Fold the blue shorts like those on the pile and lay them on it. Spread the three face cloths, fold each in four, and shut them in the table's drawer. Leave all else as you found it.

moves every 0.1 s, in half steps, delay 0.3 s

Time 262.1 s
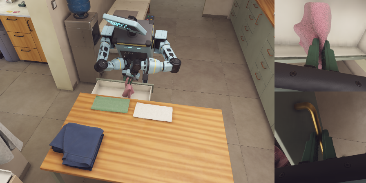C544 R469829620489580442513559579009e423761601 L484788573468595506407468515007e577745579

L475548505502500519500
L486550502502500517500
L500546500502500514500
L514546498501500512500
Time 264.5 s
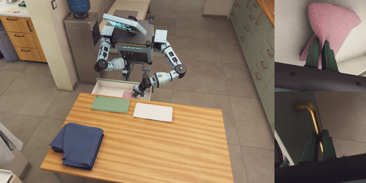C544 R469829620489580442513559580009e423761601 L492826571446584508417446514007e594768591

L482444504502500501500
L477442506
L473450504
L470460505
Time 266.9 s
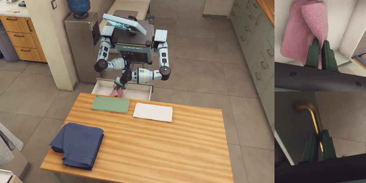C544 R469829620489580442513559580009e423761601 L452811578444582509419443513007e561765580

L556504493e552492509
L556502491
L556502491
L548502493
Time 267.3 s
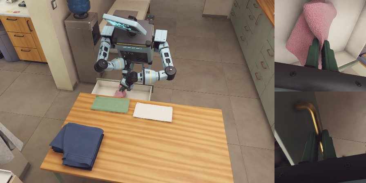C544 R469829620489581442513559580009e423761601 L465813576443582509419443513007e572766582

L534500495
L517500498
hold
hold
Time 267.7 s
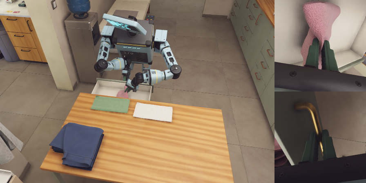C544 R469829620489581442513559580009e423761601 L476814574443582509419443513007e583764584

hold
L502498501
hold
hold
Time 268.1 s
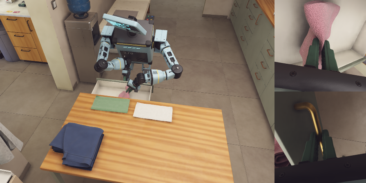C544 R469829620489581442513559580009e423761601 L479814574444582510419443513007e585764585

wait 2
L507506499
L516514499500500500500
L526522498
L531526496499500497500
L534526495
L537524494499500497500
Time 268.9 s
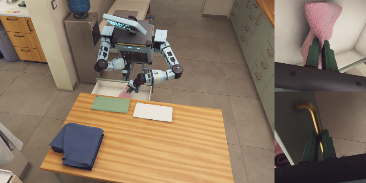C544 R469829620489581442513559580009e423761601 L481816573444582509419443513007e586765586

L537520494500500496500
L537516494499500493500
L539514495497500487500
L540514496496500482500
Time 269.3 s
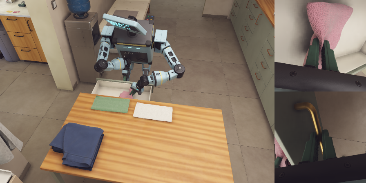C544 R469829620489581442513559580009e423761601 L488821572446584509418445514007e591766588

L539512493497500480500
L539510493496500478500
L539508493497500476500
L537508494496500478500e497480492
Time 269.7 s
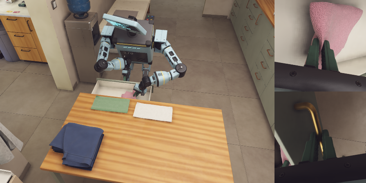C544 R469829620489581442513559580009e423761601 L496825571454588508413453515007e594765590

L535508493496500478500
L536508496498500479500
L536508496498500479500
L534508495496500478500
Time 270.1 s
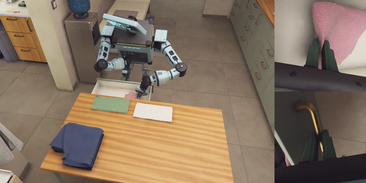C544 R469829620489581442513559580009e423761601 L504827569469595505407468516007e594761588

L527504496496500482500
L520502497498500486500
L512502499
hold
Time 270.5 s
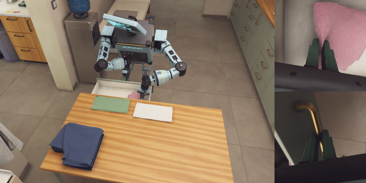C544 R469829620489581442513559580009e423761601 L512829568484599503403484516007e593759587

hold
hold
hold
hold
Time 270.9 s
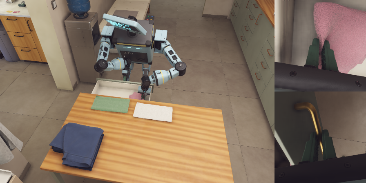C544 R469829620489581442513559580009e423761601 L514829568490599502402490517007e592758587

L501500503
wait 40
R506500505501500498504
R504500505501500498510e509490496
R504500502502500496504e514478494
R499500497e509480496
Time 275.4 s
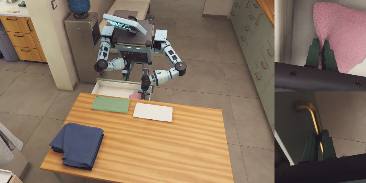C544 R469829620489581442513559580009e423761601 L514829568490599502402489517007e593758587

R497500496500500500506e504490497
R496500498e500496500
hold
R500500500
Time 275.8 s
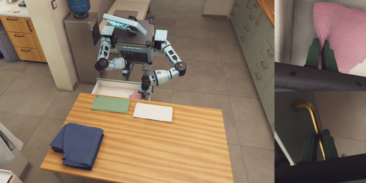C544 R470829620490581442513559580013e425758600 L515829568490599502402489517007e593759587

R504494505511502501500
R511486510521502502500
R515476515528500503500
R517468515529500504503
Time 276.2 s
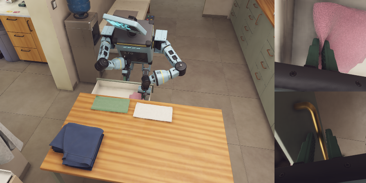C544 R469829620490581442513559580021e425757600 L515829568490599502402489517007e593758587

R512464511532498503500
R508466506531498500500
R504468502530496498500
R501468498530496498500
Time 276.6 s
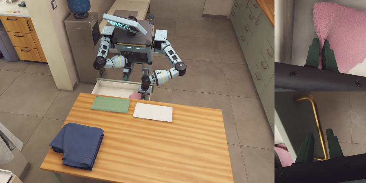C544 R473823623488591461512540591024e421753599 L515829568490599502402489517007e593758587

R500468496530496498500e460470508
R501472494530494498503
R499476488524486497500
R497480485516480495503
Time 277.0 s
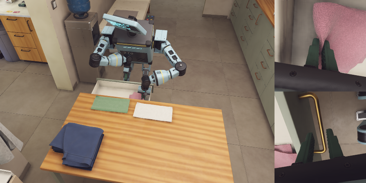C544 R473816623489598484510518598024e412746600 L514829568490599502402489517007e593759587

R491482478509474496500
R486484470505470496500
R480486465505470496500
R479486462505470494505
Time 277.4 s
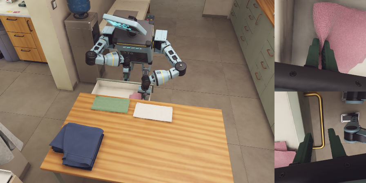C544 R473811620493600498498502600030e404742602 L515829568490599502402489517007e593759587

R477488461505470494500
R474490464505470496503
R474490464505470496500e470488518
R475492469505468496500e468490517
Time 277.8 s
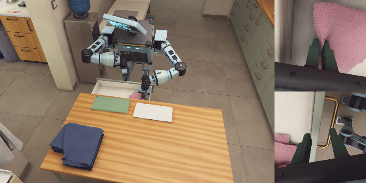C544 R469808612497600501475498597035e396740606 L515829568490599502402489517007e593759587

R479496476503468495500e474496516
R479496480500470496504
R481496481498470495500
R482498482498468495500
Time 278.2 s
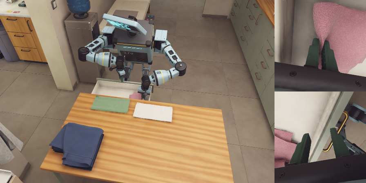C544 R463806605500600504453496588038e388738610 L515830568490599502402489517007e593758587

R482498482497468496500
R481498484496470495503
R481498484496470495500
R481498485497468496500
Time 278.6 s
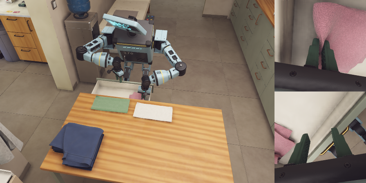C544 R459805601503600504434499575042e383738613 L514829568490599502402489517007e593759587

R481498485497468496500
R481498485497470494503
R482498486497470494500e485496515
R481498488497470496500
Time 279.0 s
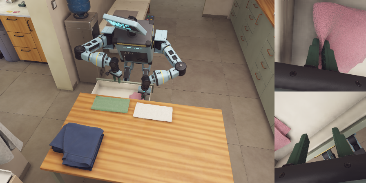C544 R455805598506600502418503557045e379738617 L515829568490599502402489517007e593759587

R481498488497470496500
R481498488497470496504
R480498490496468495500
R480500492497468494500
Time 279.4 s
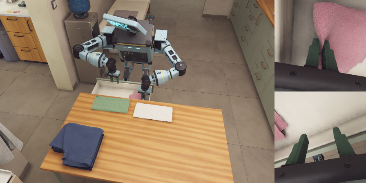C544 R451804595509600502408507539048e375738620 L514829568490599502402489517007e593758587

R481500493498470495500
R481498493497470496503
R481498493497470496500
R480500494497470496500
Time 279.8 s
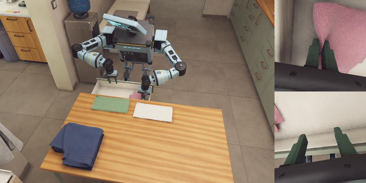C544 R447804593512599502402512516052e371739624 L515829568490599502402489517007e593758587

R481500497496470495500e487498516
R481500497496468495503e487498516
R481498497498468495500e488500514
R482500500498470495500e487504516
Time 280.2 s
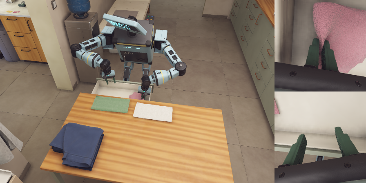C544 R443804591515599503401515493055e368740627 L515829568490599502402489517007e593758587

R484500501497476496500e492498512
R488500501498484499500e494498508
R495500502498492499500
hold
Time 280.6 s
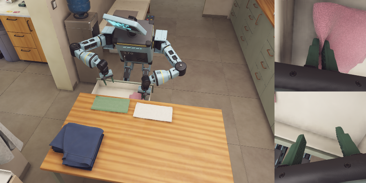C544 R438804591518598505408519467058e365740631 L515829568490599502402489517007e593759587

hold
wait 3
L500500500498500499508
hold
hold
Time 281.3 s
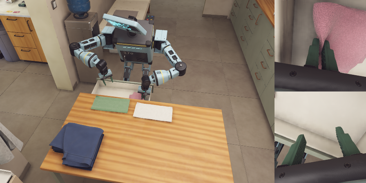C544 R437804591519598505410519462058e364740632 L515829568490599502402489517007e593759587

hold
L500500500500500500510
hold
hold
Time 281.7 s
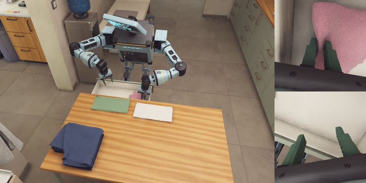C544 R437804591519598505410519462058e364740632 L515829568490599501402490517015e593759587

hold
L503500499500500500509
hold
L507484499501500498504
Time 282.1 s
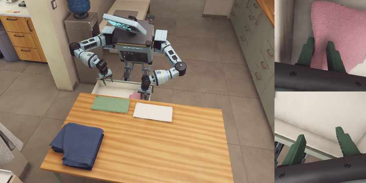C544 R437804591519598505410519462058e364740632 L515829568490599501402490517025e593759587

L516458499500500496500
L518440496498500495505
L511436497498500495500
L504436497500498496505
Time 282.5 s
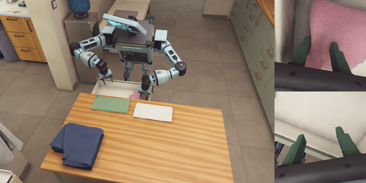C544 R437804591519598505410519462058e364740632 L515828568490600502402490517038e593758587

L502436496500498496500e495462493
L500438496500500496504
L500440496500502496500
L499438493500500496505
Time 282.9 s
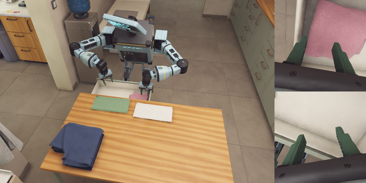C544 R437804591519598505410519462058e364740632 L518815567494600501401494516048e595751587

L498436490500500496500
L500444491500500496500
L499458493500500496500
L500474496
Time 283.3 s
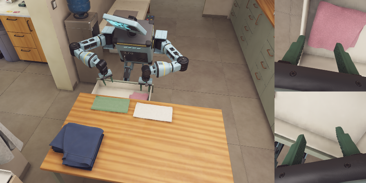C544 R437804591519598505410519462058e364740632 L518801566497600500401497516057e594744585

hold
L500498500500500500503
hold
hold
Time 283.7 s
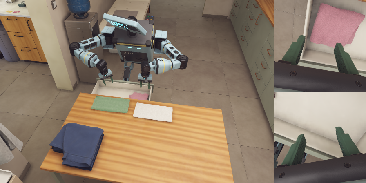C544 R437804591519598505410519462058e364740632 L518791564500600500401500516057e592739584

hold
hold
L490506502
L478512504499500497496
L464520504
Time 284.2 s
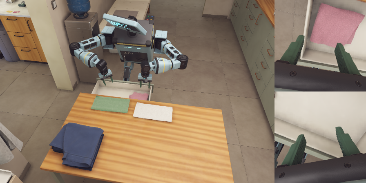C544 R437804591519598505410519462058e364740632 L518791564500600500401500516060e592739584

L457526505499500497497
L457530505500500496500e455506483
L457530505498500495500
L459530506
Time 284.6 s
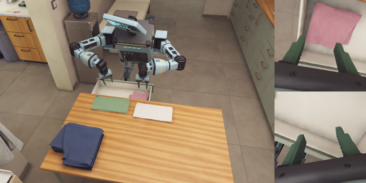C544 R437804591519598505410519462058e364740632 L512794565502600500401502516053e587740582

L461534507499500497495
L463536506500500496500
L463534506500500496500
L464536504497500496500
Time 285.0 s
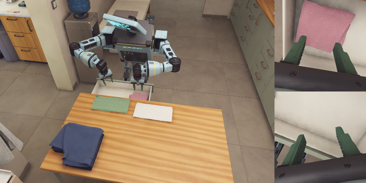C544 R437804591519598505410519462058e364740632 L504800566505600499401505517053e577742579

L466538505497500496497
L468538506
L466540505499500497500
L466542505
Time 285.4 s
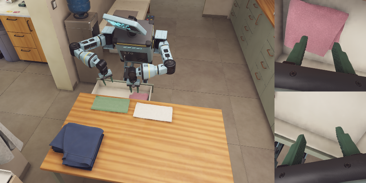C544 R437804591519598505410519462058e364740632 L496808567508600499402508516048e567746577

L469544504499500497497
L475546505
L479546502499500497500
L488548501
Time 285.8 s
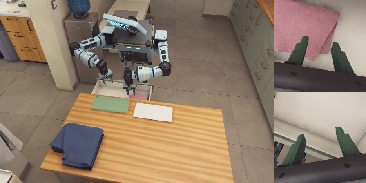C544 R437804591519598505410519462058e364740632 L488818569511599498402511516042e558751577

L496548500
L500540500
L500530500
L500516500
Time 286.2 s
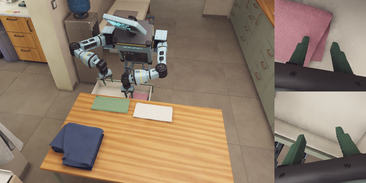C544 R437804591519598505410519462058e364740632 L484829569512599498402513516042e552756578

L500504500
hold
hold
L500506500
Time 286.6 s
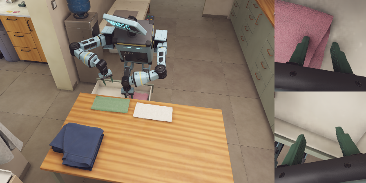C544 R437804591519598505410519462058e364740632 L484834569512599498402512516042e551760579

L502512501
L502510501
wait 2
L503504499500500500495
L504504500500500500490
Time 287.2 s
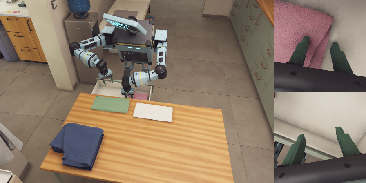C544 R437804591519598505410519462058e364740632 L484835569512599498402513516042e551761579

L504504500
L504504500502500501495
L507506499
L507506499499500502495
L507506499
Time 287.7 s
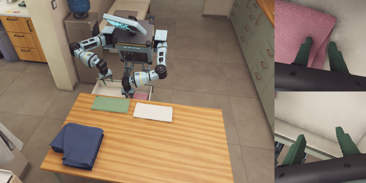C544 R437804591519598505410519462058e364740632 L485835569513599498402513516032e551760579

L507506499500500500496
L509506500
L507506499502500501495
L507506499
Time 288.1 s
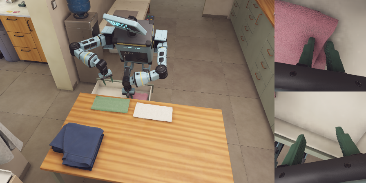C544 R437804591519598505410519462058e364740632 L486835569512599497402512516023e553760579

L507506499500500500493
L510506498500500500493
L509506500
hold
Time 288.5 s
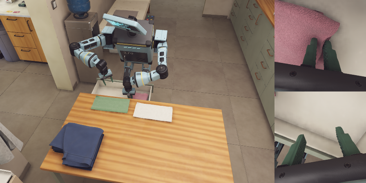C544 R437804591519598505410519462058e364740632 L487835569512599498402512516014e554760579

L505508498
hold
hold
L505498498
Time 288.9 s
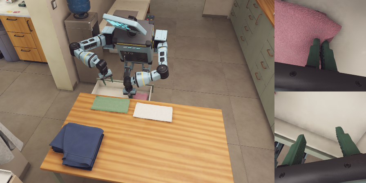C544 R437804591519598505410519462058e364740632 L488835569512599498402512516005e555760579

L507488499
L510474498501500503495
L510464498
L510460498501500503500
L512460499501500503500
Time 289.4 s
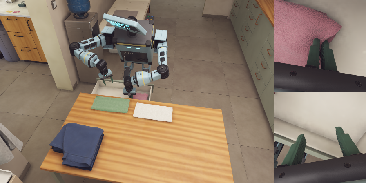C544 R437804591519598505410519462058e364740632 L489834569512599498402512516005e556759578

L513462497501500503500
L515466497501500503500
L519466498501500503500
L521466498501500503500
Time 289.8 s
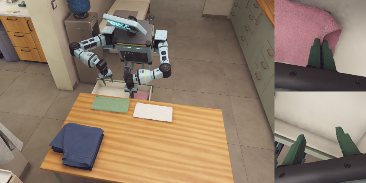C544 R437804591519598505410519462058e364740632 L491826568510599498402510517003e561755578

L523468499501500503500
L526468498500500504500e535476502
L529468497
L529470497503500504500
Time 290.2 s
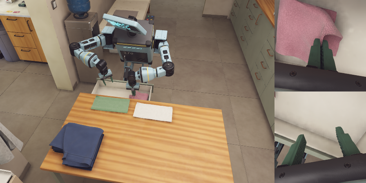C544 R437804591519598505410519462058e364740632 L495817568508600499402508517003e566751577

L529472497
L530474495501500503500
L530474495501500503500
L531476496501500503500
